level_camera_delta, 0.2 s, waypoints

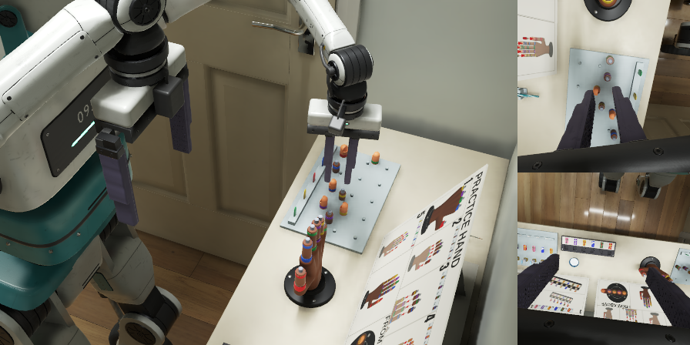R -134 617 616, 0 100 0, 40 0 92, 128. L 148 946 949, -1 100 0, -99 -1 14, 27. Base. Camera 1094, 0 70 71, 100 1 0

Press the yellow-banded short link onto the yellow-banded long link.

R500500500500500500500 L514531539500495499500
